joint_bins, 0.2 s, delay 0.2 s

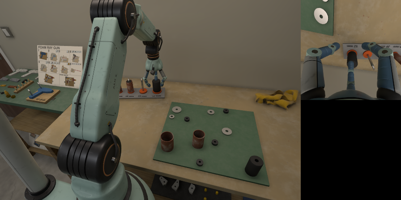R joints -1 33 85 0 55 -72, 559 7 150, 1 0 -100, 30 95 1, 63, tips 0 -40 147, 34 20 147, -35 20 147. Torso joints 300. Base. Camera -204 -253 664, 73 29 -62, 30 -95 -9

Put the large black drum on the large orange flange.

145 118 149 131 118 109 114 128 128 128 128 128 128 128 128 128 128 128 128 128
